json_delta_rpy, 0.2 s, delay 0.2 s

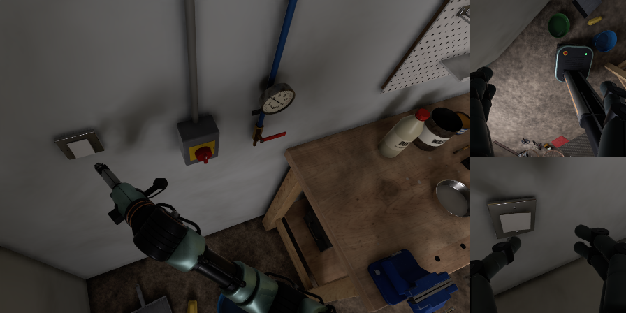R 735 -373 1231, 82 -33 -47, -44 17 -88, 66, tips 0 -42 145, 12 41 147, -12 41 147. L 314 326 1302, 0 0 -100, 0 -100 0, 126, tips 0 75 145, 12 -74 147, -12 -74 147. Camera 409 -202 1865, 13 -49 -86, -91 -40 9

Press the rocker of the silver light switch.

{"right": {"position": {"x": 21.2, "y": -8.5, "z": -14.3}, "grip": 0.53}}
